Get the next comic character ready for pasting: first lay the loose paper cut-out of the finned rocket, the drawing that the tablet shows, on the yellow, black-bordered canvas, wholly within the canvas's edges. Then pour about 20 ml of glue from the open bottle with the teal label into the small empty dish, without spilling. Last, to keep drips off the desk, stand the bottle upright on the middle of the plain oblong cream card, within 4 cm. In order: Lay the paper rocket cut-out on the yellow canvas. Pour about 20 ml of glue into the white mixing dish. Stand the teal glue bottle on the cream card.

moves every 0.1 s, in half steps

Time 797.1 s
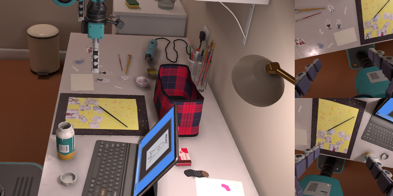C532 R469649541500600500510500400116e379538518 L446635618500600500510500400116e349534601

R498498499 L498496499
R498502499 L498500499
R498512499e504516502 L498512499e504514500
R498526499e502532501 L498528499e504530502
R498544499e504548502 L498544499e504546502
R498556499e508556501 L498558499e506554501
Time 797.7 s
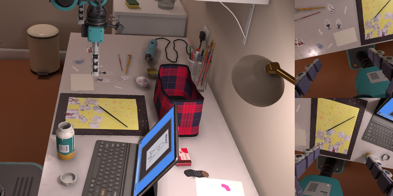C532 R469653541500600500510500400116e380542518 L446639618500600500510500400116e349537601

R498562499e510558502 L498562499e508556501
R498560499e508558501 L498560499e506556501
R498554499e504556502 L498554499e504554502
R498550499e502554501 L496550498e502554501
R498548499e502554501 L496548498e502554501
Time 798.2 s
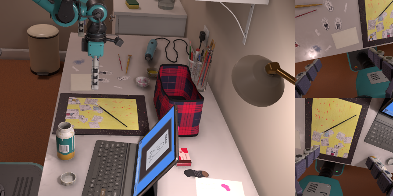C532 R469666541500600500510500400116e380553519 L446652618500600500510500400116e350549601

R498550499e502554501 L498550499e502554501
R498548499e502554501 L498548499e502554501
R498550499e502554501 L498548499e504554502
R498548499e502554501 L498548499e502554501
R497546501e500554500 L498546499e502554501
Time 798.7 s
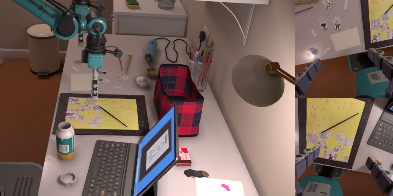C532 R469676541500600500510500400116e380565519 L446662618500600500510500400116e350560601

R497536501e496550498 L498536499e498552499
Re496536498 L498520499e498536499
R498506499
hold
hold
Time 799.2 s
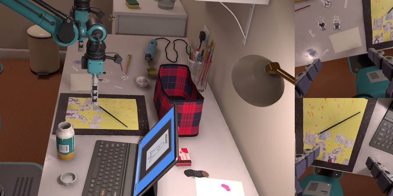C532 R469681542500600500510500400116e379571518 L446667618500600500510500400116e349567601

R492494483501492498500 L512504503500508500497
R483488464501482498496 L525510509500518500491
R472480444501470498500 L540516513500530500500
R466474428502462496492 L552520516500538500486
R458468412502454496500 L564524519501548498500
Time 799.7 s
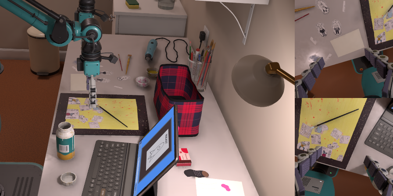C532 R466680536501600501521500402108e373569515 L450670619500600500499500400105e356567602

R452462399502448496497 L573528523501556498492
R448458388502442496500 L580532526501560498500
R445458385502438496500 L586534528500562500497
R445458385502438496500 L588534527500564500500
R444460388502440496497 L588534527501564498497
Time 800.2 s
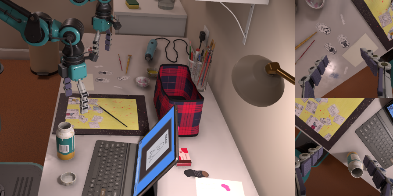C532 R455671512503600504561502421105e357567511 L468677625499600500455499411087e374572606

R448462394502444496500 L587534527501564498500
R453464403502448496500 L583532525501562498500
R459468414502454496500 L573528523501558498497
R465472426501460498500 L561526520501552498496
R469476436499468497500 L547524516501544498500
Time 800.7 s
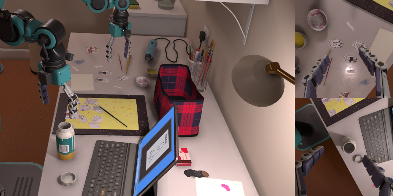C532 R446664492504600508585501448102e347567513 L485684630500600500421500439080e390581610

R474480449499474497497 L538524512501534498500
R481486468498482499500 L530532511498522499500
L523538508
R496496494 L513530506
R498498499500500500500 L506516502501500498500
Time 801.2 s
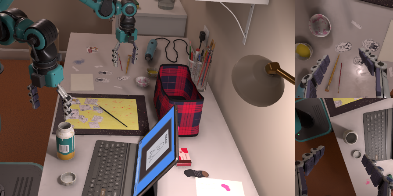C532 R443662486504600508591500459099e345567514 L492691632500600499412499452080e398586612

R498498499
hold
hold
hold
hold
hold
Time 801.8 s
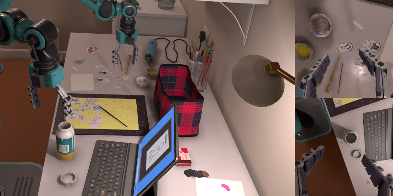C532 R443662485504600508591500459099e345567514 L492692632500600500412500452080e398586612

hold
R498496499
R498494499 L497494501
L497492501
hold
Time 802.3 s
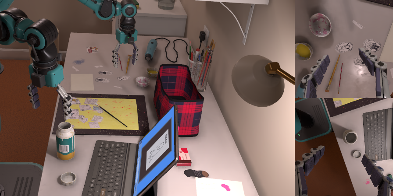C532 R443662485504600508591500459099e345567514 L492692632500600500412500452080e398586612

R496496500
hold
hold
hold
L498520499
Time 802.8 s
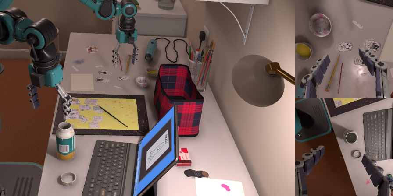C532 R443662485504600508591500459099e345567514 L492692632500600500412500452080e398586612

L498544499
L496564498
L496570498
L496564498
L496552500
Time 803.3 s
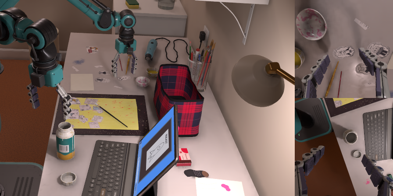C532 R443662485504600508591500459099e345567514 L492705632500600500412500452080e402590613

L497532501
hold
hold
hold
hold
hold
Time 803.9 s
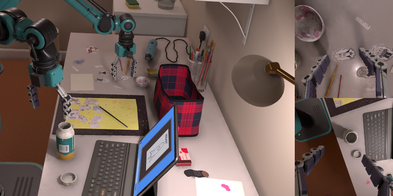C532 R443662485504600508591500459099e345567514 L492708632500600500412500452080e404592613

L498500499
L498502499
L498504499
hold
hold
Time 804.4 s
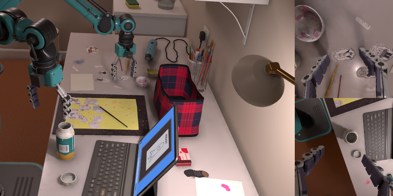C532 R442662485504600508591500459099e345567514 L492708632500600500412500452081e405592613

L500502500
L500502500500500500500
hold
hold
L498502499500500500490
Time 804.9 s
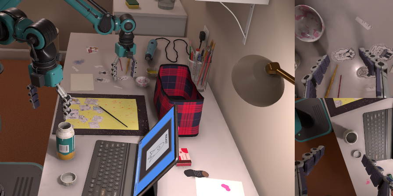C532 R443662485504600508591500459099e345567514 L492708632500600500412500452080e405592613

L498502499500500500490
L498500499500498500490
hold
L498498499
L498496499
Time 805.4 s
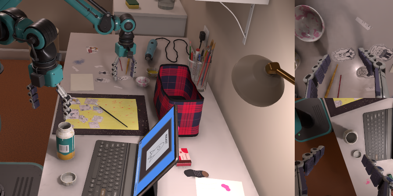C532 R443662485504600508591500459099e345567514 L492708632500600500413500451077e405592613

L498496499500498500469
hold
hold
L500502500
L500496500500500500497
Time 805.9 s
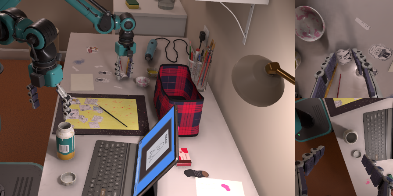C532 R443662485504600508591500459099e345567514 L492707632500600500413500451044e404592613

L500486500500502500500
L499472502
L497456501
L497450501
L498452499
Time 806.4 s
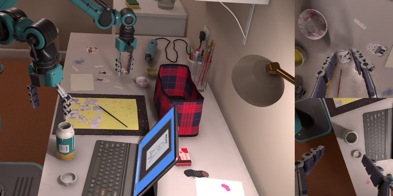C532 R443662485504600508591500459099e345567514 L492702632500600500412500452043e402590613

L498466499
hold
hold
hold
hold
L499496478
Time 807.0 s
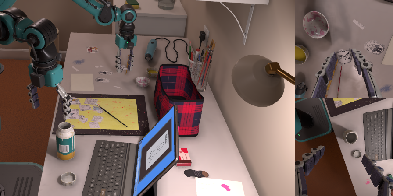C532 R443662485504600508591500459099e345567514 L492698632500600500412500452043e400588612

L498494454
L500494424
L501492402
L501492383
L500492369
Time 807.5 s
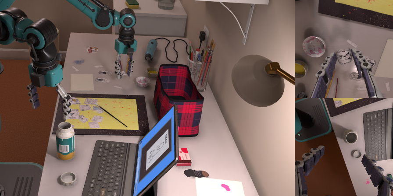C532 R443662485504600508591500459099e345567514 L492697614500600500412500452043e399587606

L499492362
L500492360
L501492363
L501492367
L500498378
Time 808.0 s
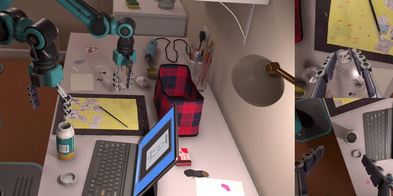C532 R443662485504600508591500459099e345567514 L492696586500600501412500452043e399586595

L499506391
L499522417
L499538443
L498546469
L499542487
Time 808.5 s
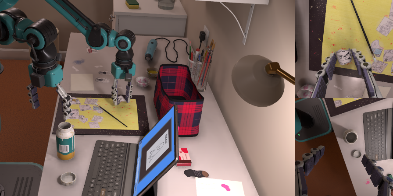C532 R443662485504600508591500459099e345567514 L492701571500600501412500452043e402590589

L499526497
L497512501
L497502501
hold
hold
L499496502500500500537
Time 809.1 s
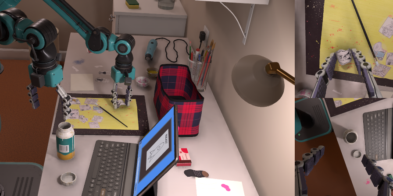C532 R443662485504600508591500459099e345567514 L492705571500600500412500452043e404591588

hold
hold
hold
hold
hold
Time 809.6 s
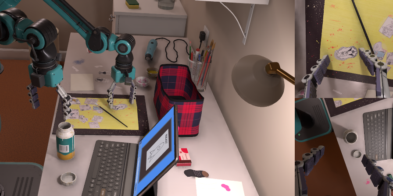C532 R443662485504600508591500459099e345567514 L492705571500600500412500452080e404591588

L497494501
L497486501
L497472501
L498454499
L497440501
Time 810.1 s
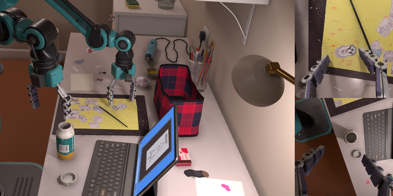C532 R443662485504600508591500459099e345567514 L492701571500600500412500452080e402590588

L497430501
L497430501
L499448502
hold
hold
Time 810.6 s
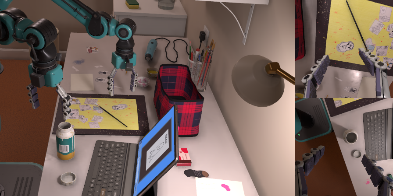C532 R443662485504600508591500459099e345567514 L492690571500600500412500452080e398586589

hold
L497496501
hold
R498500499503500497500 L492494509500496500500
R499504493511500496500 L480490526500488500500
R497510486519500491500 L464486548500476500500
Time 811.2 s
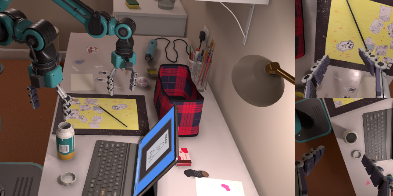C532 R443662485504599509591500459099e345567514 L492690571500600500413500451080e397585590

R496514479527500488500 L452480566498468499500
R494520473536500483500 L438476582500460500500
R494524469541500481500 L428472600500454500500
R494528465546500479500 L420470609500448500500
R492528464547500477500 L416470614500444500500
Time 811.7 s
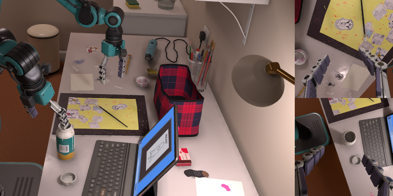C532 R442667479516592535591500459099e353567511 L479685589500600500431500427080e385577597

R494526465546500479500 L416470614500442500500
R495524472544500480500 L417470612502440501500
R498524480538500484500 L417468612502438501500
R500526489530500487500 L415468616502436501500
R504530502521500492500 L415468616502436501500
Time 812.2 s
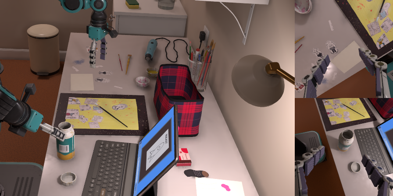C532 R442673474528575560591500458099e366569497 L462680613501600500469500405080e369570603

R506534516 L416470614502436501500
R508530521505500498500 L418470613502438501500
L418472613502440501500
R501506507 L419470611500444500500
L421472607500448500500
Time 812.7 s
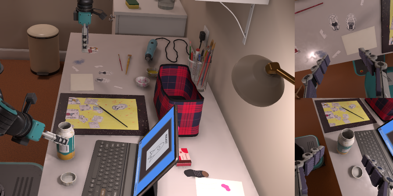C532 R443679476529570565591500458099e371571491 L445674636501600500513500401080e355567604

L427472599502452501500
L434476591501458503500
L443478580501462503500
L450480570502468501500
L458484556502472501500
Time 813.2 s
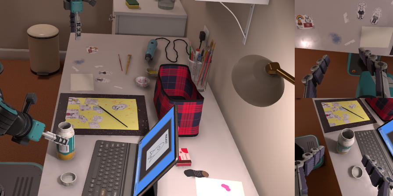C532 R443679476529571564591500458099e371571491 L432669655501600499542499409080e349567603

L466486544502478501500
L476490531502484501500
hold
L494496508
hold
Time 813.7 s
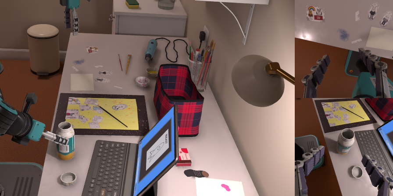C532 R443679476529571564591500458099e371571491 L428668661500600500552500415080e348567603

hold
hold
R503510512
R510524526500500500495
R517540540
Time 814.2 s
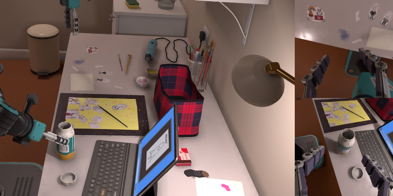C532 R444681478529571564591500458099e372571491 L428668661500600501552500415080e348567603

R522550549500500500491
R523556553
R523556553
R520550550
R518544545498500499496
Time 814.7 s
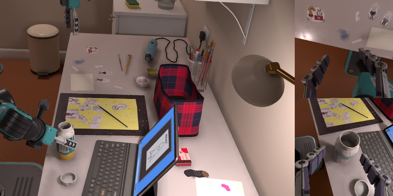C532 R449692488529571565591500458090e381575488 L428668661500600501552500415080e348567603

R515536537
R511528529
R507516518
hold
R499500502
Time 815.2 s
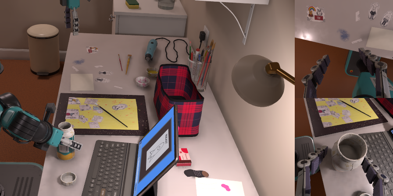C532 R451698494529571564591500458086e386577486 L428668661500600501552500415080e348567603

R498498499500500500465
hold
hold
hold
hold
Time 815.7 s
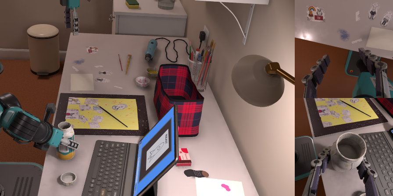C532 R451698494529571564591500458056e387577486 L428668661500600501552500415080e348567603

hold
R497496501
R497492501500500500493
R497484501500500500504
R499470502
